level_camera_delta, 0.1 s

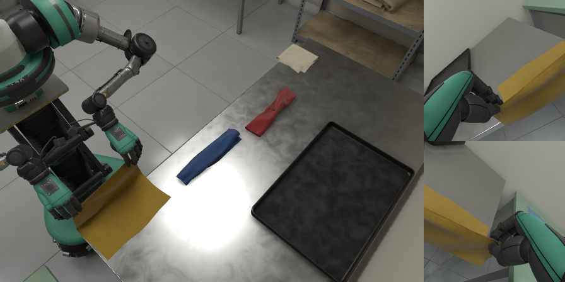R -415 924 396, 12 99 -11, 73 -16 -67, 0, tips 16 47 121, 22 57 126, 4 53 124, -12 50 121, -27 52 110. L -276 929 561, 11 99 -13, -73 16 67, 0, tips 12 -44 124, 22 -49 125, 5 -52 127, -13 -47 122, -28 -48 109. Base. Camera 1042, 0 82 57, 100 0 0

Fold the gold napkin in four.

R508509493504500504500t503518491i498483493m500496498r500501500l500501500 L507510495504501504500t507472487i497517493m500511494r500500500l500500500 B500500500
